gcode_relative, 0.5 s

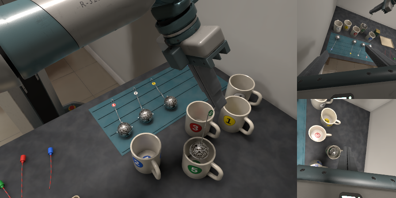R 750 -267 1047, 50 -4 -86, 67 -61 42, 0. L 503 200 1119, 50 -58 -65, -41 -82 41, 128. Camera 705 -600 1396, -20 65 -74, 97 26 -4

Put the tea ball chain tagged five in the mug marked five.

T1 G91 G1 X-6.2 Y-12.6 Z-108.3 A1.0 B13.6 C0.0 S1.6
